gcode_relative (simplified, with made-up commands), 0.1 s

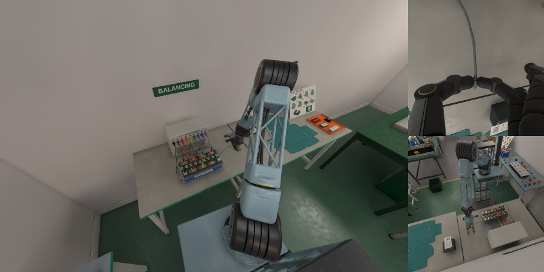R 654 -310 85, 26 -5 -96, 97 1 26, 4, tips 0 -16 158, 30 104 171, 0 12 161, -30 106 171. Camera 17 177 955, 67 -23 -71, -33 -94 0

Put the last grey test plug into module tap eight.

G91 G1 X-2.8 Y4.6 Z6.0 A3.4 B-0.7 C-0.9 S0.0
M100 (middle) 0.0 -1.0 -0.9
